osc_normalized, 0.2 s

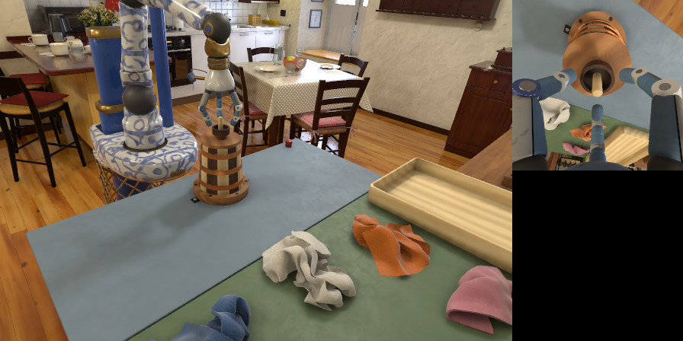R 403 105 253, 2 2 -100, 3 100 2, 63, tips 0 -39 147, 34 20 147, -35 20 147. Base. Camera 1170 -424 598, -65 58 -49, 65 76 4

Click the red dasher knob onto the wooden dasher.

[-0.048, 0.074, 0.116, 0.000, 0.000, 0.000, 0.10, 0.000, 0.000, 0.000, 0.000, 0.000, 0.000, 0.000, 0.000, 0.000, 0.000, 0.000, 0.000]
